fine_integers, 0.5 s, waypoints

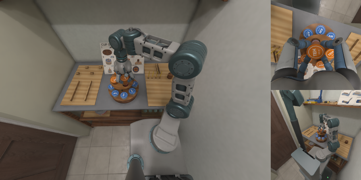R 417 228 255, 1 1 -100, 50 86 2, 48, tips 0 -34 157, 34 0 157, 0 33 157, -34 0 157. Base. Camera 11 163 730, 54 -1 -84, -2 -100 0
41707,22803,25504,8161,30266,259,4798,0,-3371,15683,3374,0,15655,0,3327,15735,-3381,0,15690,0,0,0

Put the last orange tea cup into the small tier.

41768,22792,21659,8171,30319,49,3296,0,-3082,15592,3027,0,15539,0,2788,15580,-2925,0,15543,-1,1,-2
